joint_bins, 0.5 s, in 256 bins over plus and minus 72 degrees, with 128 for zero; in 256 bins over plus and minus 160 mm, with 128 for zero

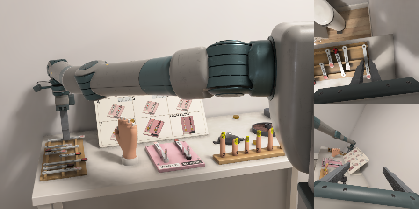R joints 37 26 -4 130 -94 70 -33, 546 -79 343, 35 94 -7, 87 -29 40, 128. L joints 70 61 -54 31 70 -91 -104, 562 811 28, 0 -1 -100, 94 33 -1, 20. Torso joints 622. Camera -738 311 498, 96 11 -26, 10 -99 -4

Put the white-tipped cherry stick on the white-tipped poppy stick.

128 128 128 128 128 128 128 255 130 129 128 129 127 126 128 0 128
